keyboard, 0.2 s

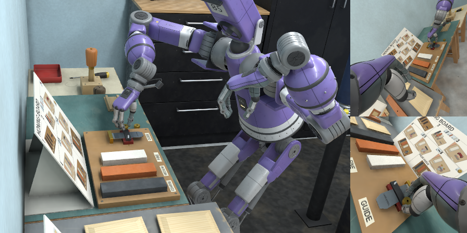R -116 776 1420, 1 100 1, -64 1 -77, 19, tips 16 29 124, 23 63 125, 7 63 125, -10 43 58. L 211 494 1024, 0 100 0, 95 0 -30, 30, tips 15 -24 124, 21 -69 126, 4 -69 125, -12 -70 122. Base. Camera 834, 4 45 89, 100 -9 0

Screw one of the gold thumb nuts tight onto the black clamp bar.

R> d1 w1 e18 x15 thumb -1 0 0 ring 0 0 -1
